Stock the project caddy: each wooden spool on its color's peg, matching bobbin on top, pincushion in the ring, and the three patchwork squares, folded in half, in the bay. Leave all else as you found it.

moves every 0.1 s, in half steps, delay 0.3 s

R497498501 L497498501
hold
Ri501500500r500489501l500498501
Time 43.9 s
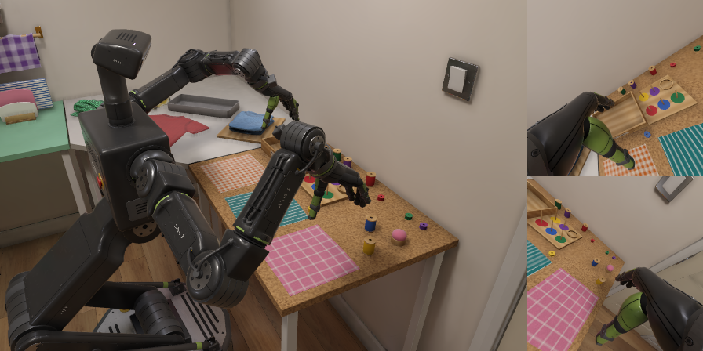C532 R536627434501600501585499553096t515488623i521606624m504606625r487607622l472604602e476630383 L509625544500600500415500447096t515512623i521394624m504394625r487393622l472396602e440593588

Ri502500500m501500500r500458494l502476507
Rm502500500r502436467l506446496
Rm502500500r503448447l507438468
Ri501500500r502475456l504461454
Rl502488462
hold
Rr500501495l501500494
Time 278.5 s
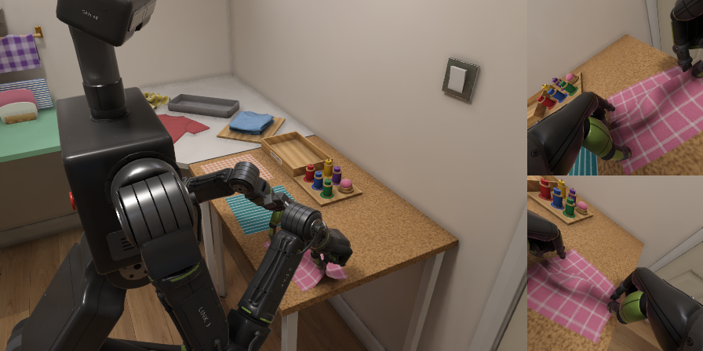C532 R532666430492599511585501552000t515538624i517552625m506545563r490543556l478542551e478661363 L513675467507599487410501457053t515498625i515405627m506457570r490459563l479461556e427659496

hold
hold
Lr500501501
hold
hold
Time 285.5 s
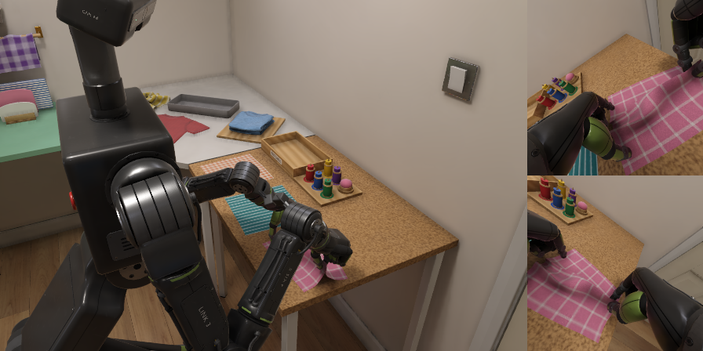C532 R533666430492599511585501552000t515539624i517553625m506545563r490543556l478542551e478661363 L513675467506599487410500457054t515499625i515403626m506457573r490460565l479461558e427659496

hold
hold
hold
hold
hold
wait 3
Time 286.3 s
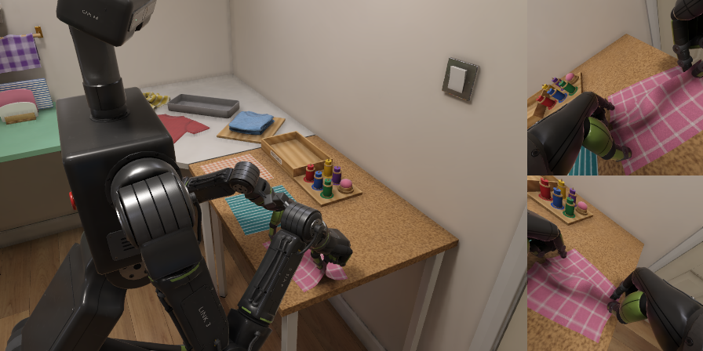C532 R533666430492599511585501552000t515539624i517553625m506545563r490543556l478542551e478661363 L513675467506599487410500457054t515499625i515403626m506457573r490460565l479461558e427659496

hold
hold
hold
hold
Rt503527488
hold
hold
Ri505474486
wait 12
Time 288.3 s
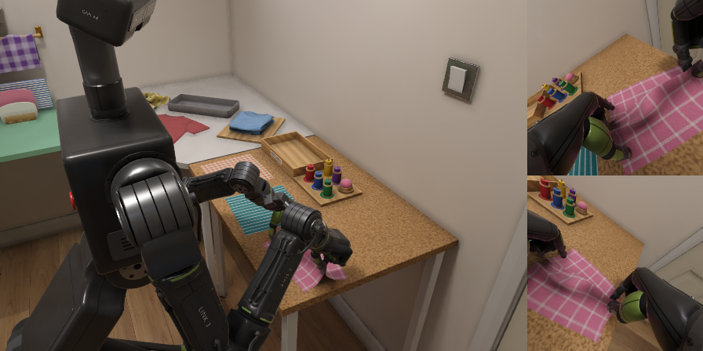C532 R533666430492599511585501552000t515539624i517553625m506545563r490543556l478542551e478661363 L513675467506599487410500457054t515499625i515403626m506457573r490460565l479461558e427659496

hold
hold
hold
hold
hold
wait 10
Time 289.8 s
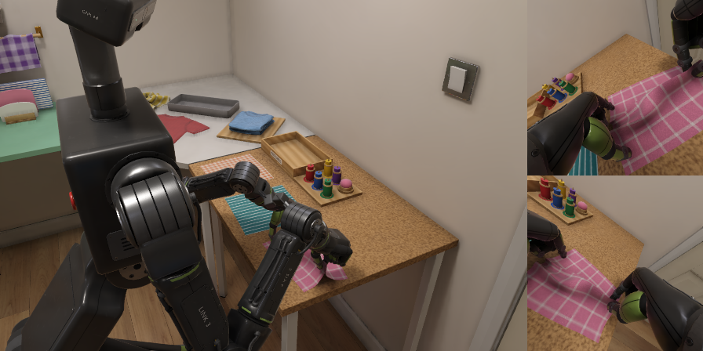C532 R533666430492599511585501552000t515539624i517553625m506545563r490543556l478542551e478661363 L513675467506599487410500457054t515499625i515403626m506457573r490460565l479461558e427659496

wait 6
L499502502498500504500
L499502502498500505500
L502500501496500509500t500504500i500497499m500500502r500500501l500500501
L504500502495500511500t500508499i500495498
L505502502496500509500
L507502503497500507500i500493498
L513504506i500492497
L517506505t500501500i500490497
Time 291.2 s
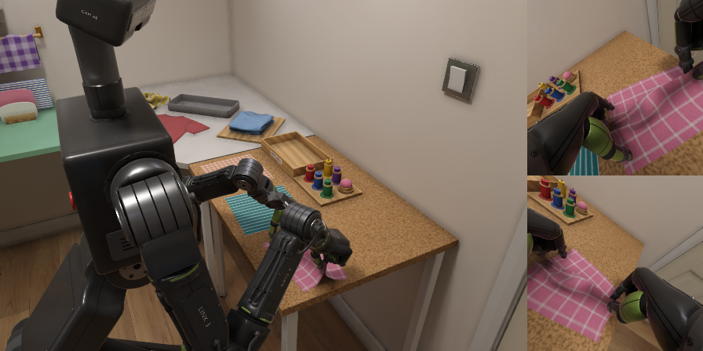C532 R532666430492599511585501552000t515539624i517553625m506545563r490543556l478542551e478661363 L514674467501599484410494457059t515505625i515404626m506457574r490460566l478461559e430658496

L519504506
L519504506i500491497
L516504507
L515502507
L513502506
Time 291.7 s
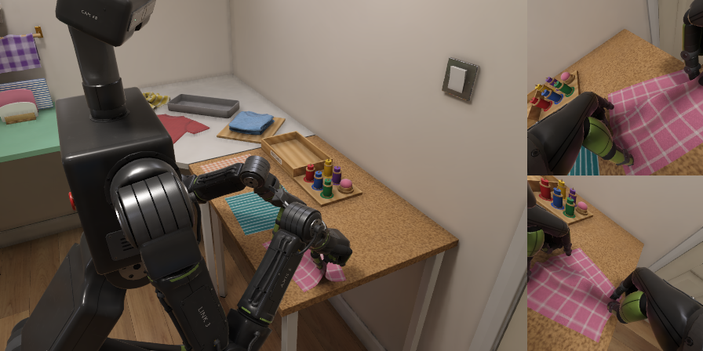C532 R532666430492599511585501552000t515539624i517553625m506545563r490543556l478542551e478661362 L517674468499599484410492457066t515508624i515398625m506457575r490460566l478461559e434657495

L509504504i501497498
Li501498499
hold
hold
L500502500i500497498
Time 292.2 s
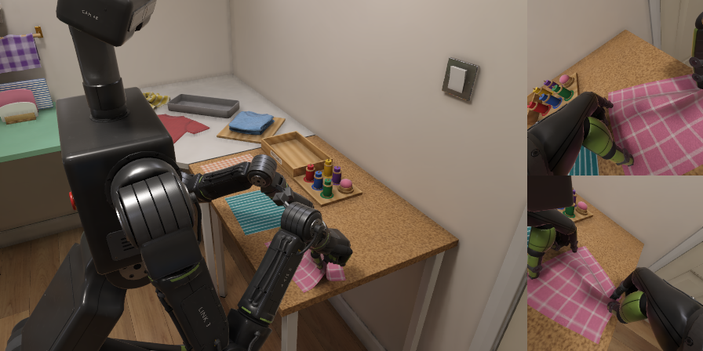C532 R533666430492599511585501552000t515539624i517553625m506545563r490543556l478542551e478661363 L521674469499599484410492457066t515508624i515398625m506457575r490460566l478461559e436656495

Li500496498
hold
Li501494497
Li501494497
Li501493496
Li501492496
Li500492496
Li500492496
Li500493496
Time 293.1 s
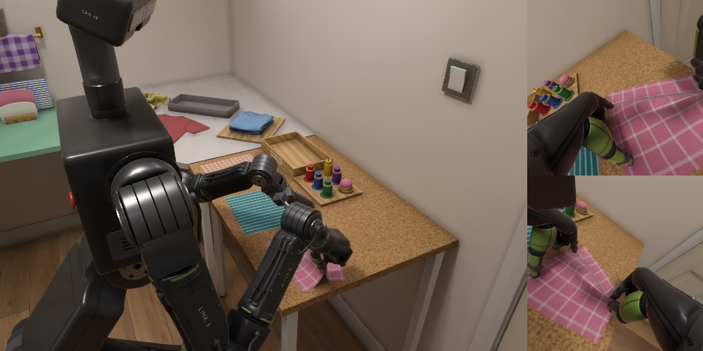C532 R532666430492599511585501552000t515539624i517553625m506545563r490543556l478542551e478661363 L521674469499599484410492457065t515508624i515398625m506457575r490460566l478461559e436656495

Li500493496
L499502502i500493496
Li500493496
Li500493496
Li500494496
hold
Li500495497
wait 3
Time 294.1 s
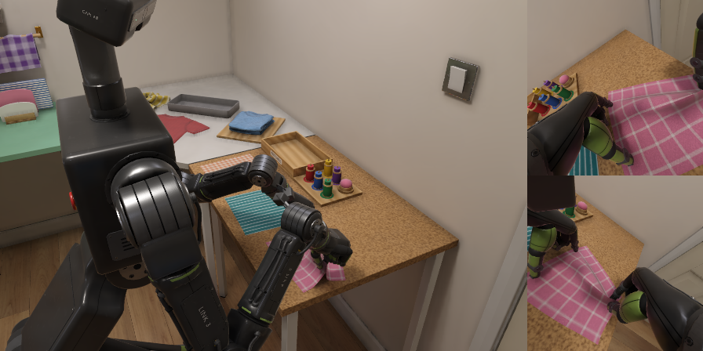C532 R533666430492599511585501552000t515539624i517553625m506545563r490543556l478542551e478661363 L521674469499599483410492457067t515508624i515394624m506457575r490460566l478461559e436656495

Li499496497
Li499496497
Li499496497
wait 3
Li500496497
hold
hold
